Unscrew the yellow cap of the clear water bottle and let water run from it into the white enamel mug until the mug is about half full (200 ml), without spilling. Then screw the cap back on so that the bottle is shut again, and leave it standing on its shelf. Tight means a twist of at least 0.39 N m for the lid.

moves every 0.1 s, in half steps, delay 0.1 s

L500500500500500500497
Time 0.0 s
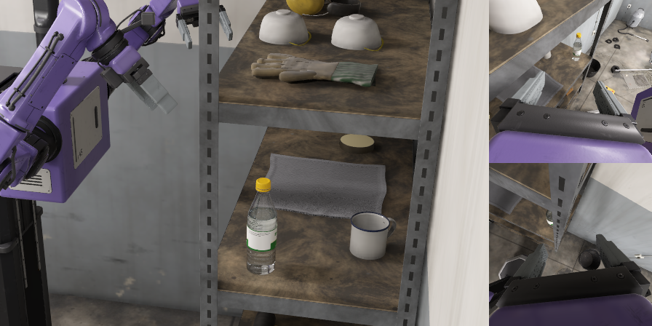C526 R466641606564577500535471411094e383665588 L484648737533553422406513469094e434668841

R502502506499502498500 L499500498501502498500
R506506513500506494500 L498502492505506496496
R514512527499514490500 L497504484512512490500
R522520539499524484500 L495508476518516484497
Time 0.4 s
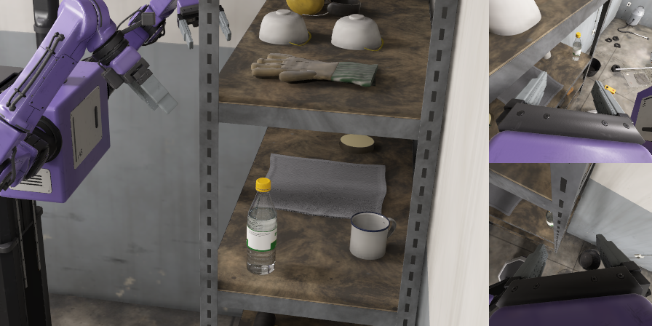C526 R466641607565576499533470410094e383666587 L484648737532553422405514471087e434667841

R529526550500530479500 L495510468524522481500
R531528557501534475500 L494512466525524478497
R533528561498534473500 L494510464527526478500
R533528563498536473500 L494512464528528475496
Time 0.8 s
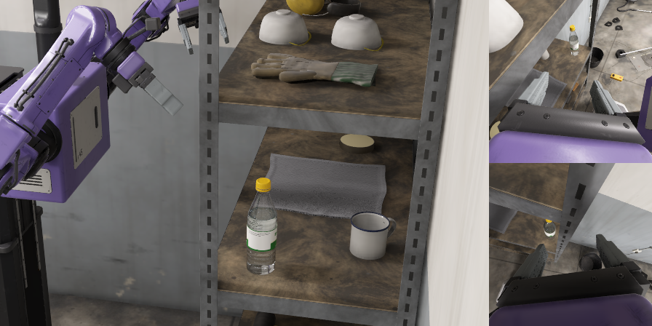C526 R471646616573567485512467406094e383667587 L483650732529560426405529487081e437662838

R533530563498536473500 L494510464528528475500
R533530561500536473500 L494510464529528477497
R531530562500534473500 L496510464527526478500
R531530562500534473500 L496510464527526478497
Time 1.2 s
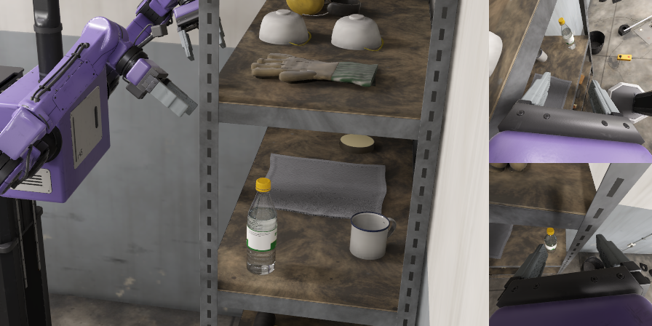C526 R477651627578554468485466407094e388664588 L482652725526569432410543509074e441656832

R530532560498536473500 L496510464526526476500
R533534555498536473500 L494510464528528475497
R536546546498536473500 L496510464528528475500
R543560533500536473500 L496510464527526478496
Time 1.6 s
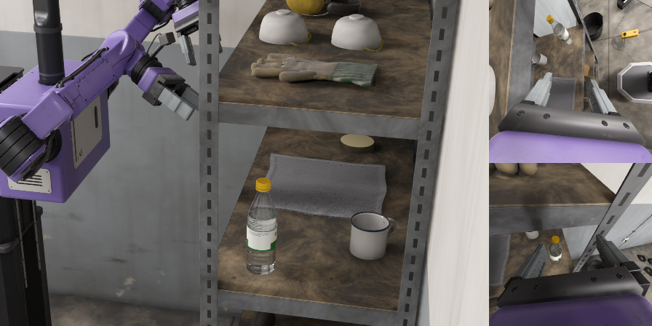C526 R483657637577542451460470413094e397656593 L481654719526576440420552531068e444649825

R552576520500536473500 L496510464527526478500
R557588510501536475500 L496510464526526476497
R559592503499534475500 L496508466528528475500
R559596503499534475500e592496567 L498508465528528475497
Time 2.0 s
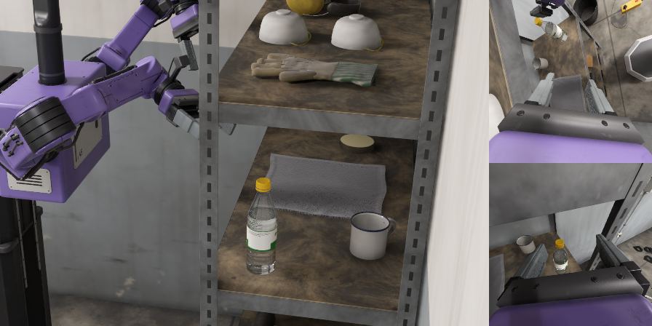C526 R490668641571531436441477423094e410649602 L480655713528581448433555549061e446643817

R557594504498534473500e595504574 L496508466527526478500
R557596504498536473500 L498510463527526478500
R556594505498534473500 L498508465527526478500
R554590505499534475500 L499508467527526478500
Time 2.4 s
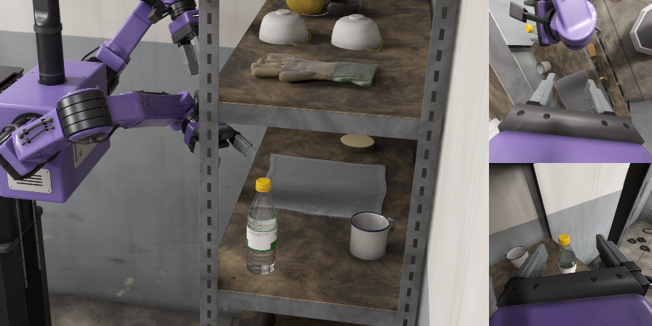C526 R501685641559520422423488438094e427649615 L480657707532584457450554568058e447637809

R543574504500526479500 L498506471521522479500
R530554504500520485500 L496504478516516485497
R517532501500510492500 L496502487510510491497
R509516502501506496500e512504521
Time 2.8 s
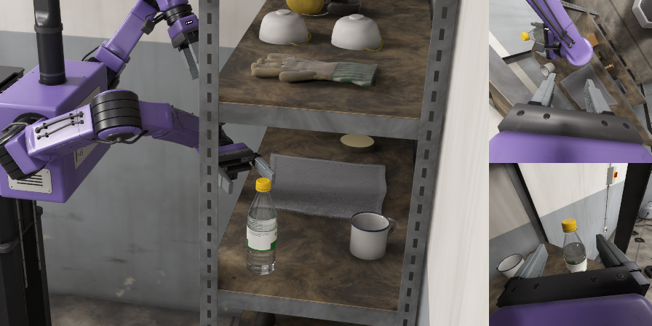C526 R509699642547512412412498453094e440654628 L480658702537586464467548581055e446633802

hold
hold
R500500500
hold
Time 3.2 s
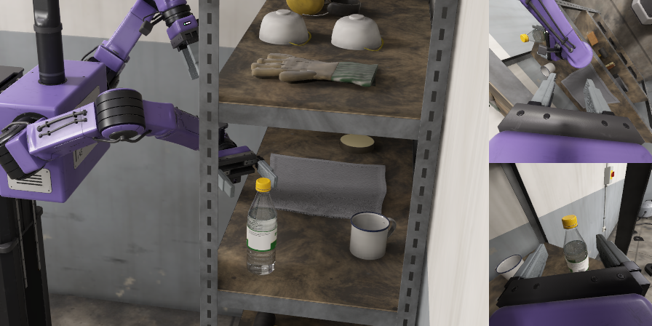C526 R510701642545511411411500455094e441655631 L479658701538586465470547583055e446633801

hold
hold
hold
R500502500 L501500502501504498500
R502512493 L500500500508520491500
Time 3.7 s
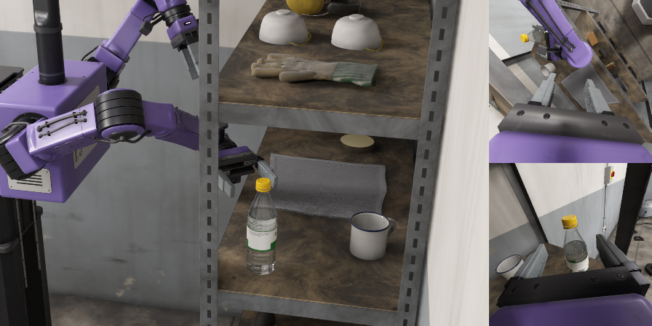C526 R510701642545512411411500455094e441655631 L479658701538586465469547583055e446633801

R506526484500500500496 L500500500518542482500
R511550468 L499500498529568473500
R516570454500500500495 L502500499539586463500
R521582442500500500496 L502500499545598460500
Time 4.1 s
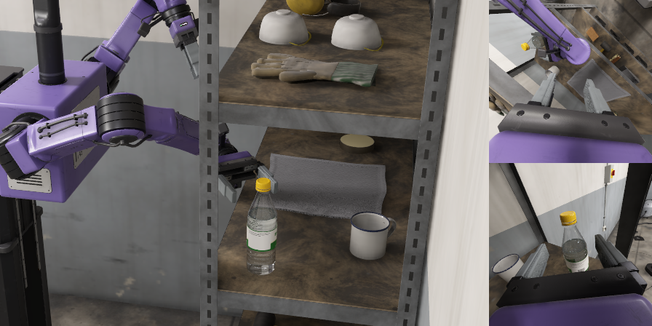C526 R511703640545512411411500455090e442658630 L479658701538586465485543589055e446633801

R522578439500500500495 L502500499545600460500
R522564446 L500500500540588465500
R519548453 L498500501531572470500
R517532464 L498498501520544482500
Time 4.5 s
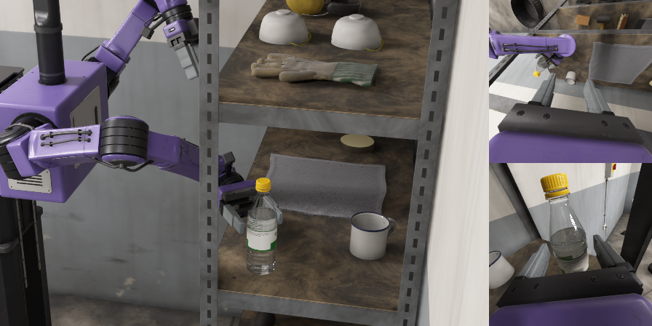C526 R515718629544512411410500455084e444668624 L479658701538586465551512585055e447634801

R513520473
R508510485
hold
L500500500500500500500
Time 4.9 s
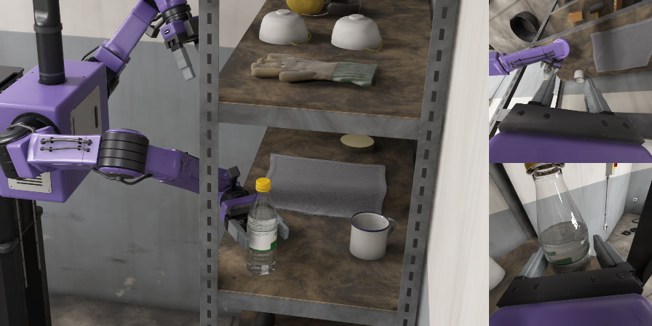C526 R517723624544512411411500455084e443672621 L479658701538586465567501574055e447634801

R498498501500500500495
hold
R500500500500500500495
hold
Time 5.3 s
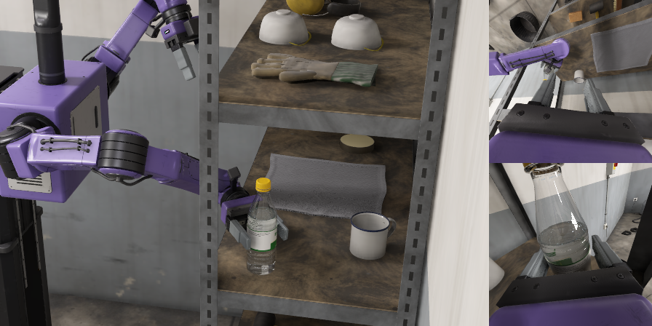C526 R517723624544512411411500455079e443672621 L479658701538586465567501574055e447634801

R500500500500500500495
hold
R498500501500500500495
L498500501
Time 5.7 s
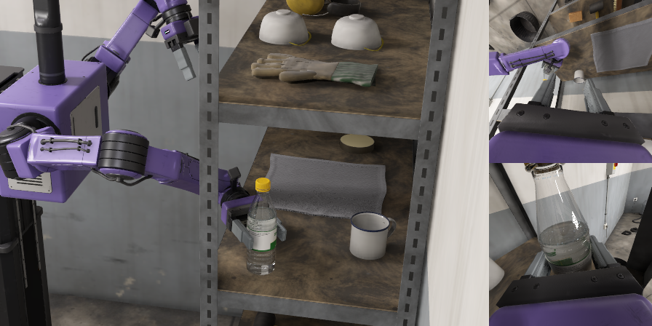C526 R517723624545512411411500455069e443672621 L479658701538586465567501574055e447634801

R500500500500500500495
hold
R500500500500500500495
hold
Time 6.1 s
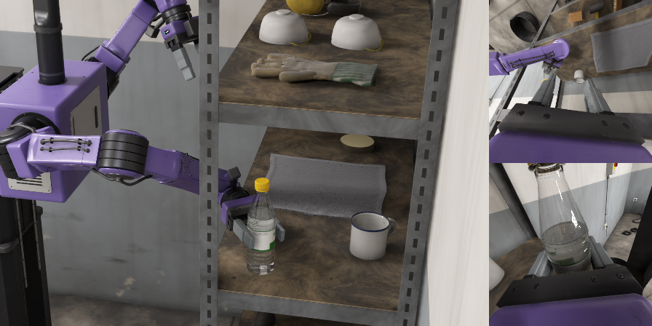C526 R517723624544512411411500455062e443672621 L479658701538586465567501574055e447634801

hold
hold
R500500500500500500495
hold
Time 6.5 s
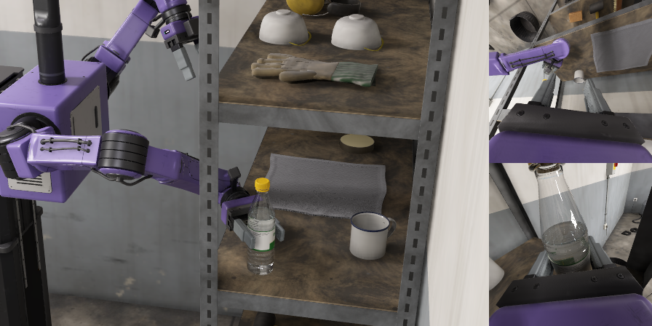C526 R517723624544512411411500455060e443672621 L479658701538586465567501574055e447634801

hold
R500500500500500500505
hold
hold
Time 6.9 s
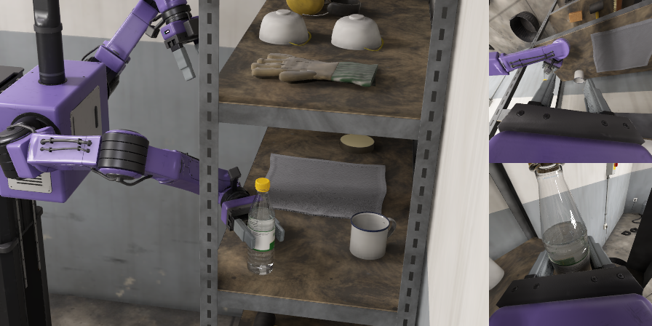C526 R517723624544512411411500455059e443672621 L479658701538586465567501574055e447634801

R497492505
R495484512498498499500
R492468529495492497500
R489456549490486495500
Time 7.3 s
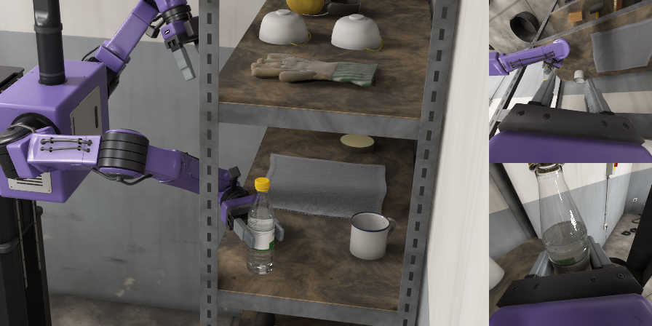C526 R517722624545512411411500455059e443672621 L479658701538586465567501574055e447634801

R485448571485478492500
R484448588480472489500
R485448598476466488500
R484450603476464488500
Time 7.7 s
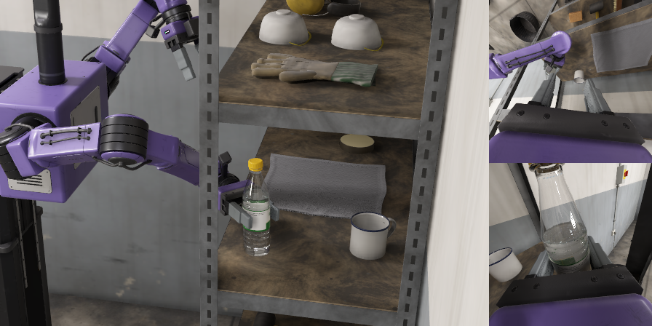C526 R515714635555503417417499445059e444665626 L479658701538586465567501574055e447634801

R484450601476466488500
R482450601476466488500
R482450601476466488500
R482450603475464486500
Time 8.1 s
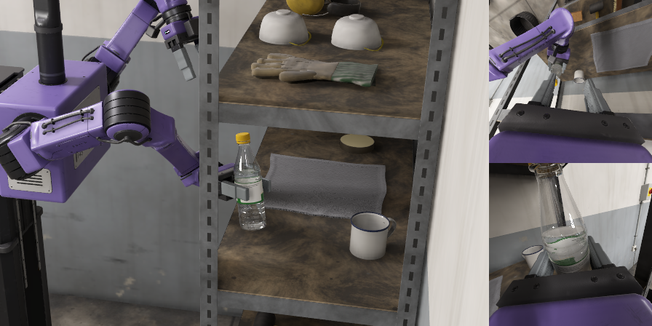C526 R512706653571487431430495429059e444656636 L479658701538586465567501574055e447634801

R480450604475464486500
R478452602476466488500
R470456596478468490500
R462460584478470490500
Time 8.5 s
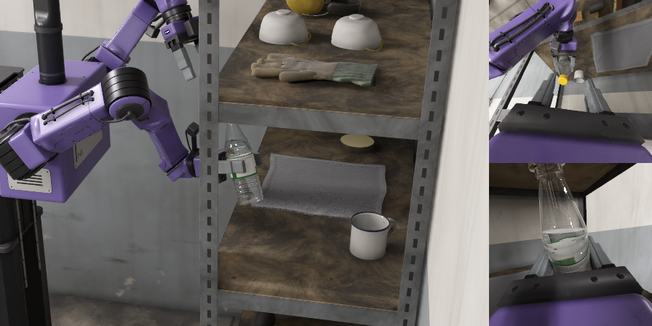C526 R509698671582472451446488417059e442649648 L479658701538586465567501574055e447634801

R461470559483476490500
R469480536488484493500
R480488518494492495500
R490494509498496499500
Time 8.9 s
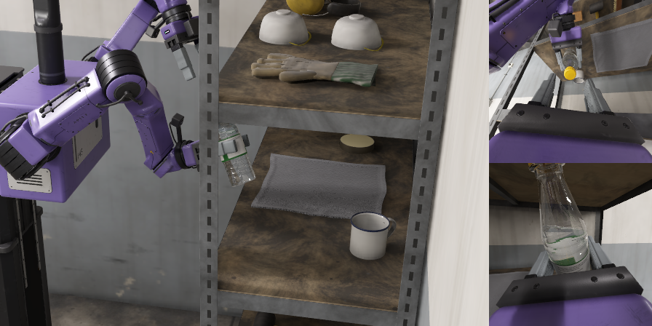C526 R503692683587463467459481411059e439643656 L479658701538586465567501574055e447634801

hold
hold
R498496501
hold
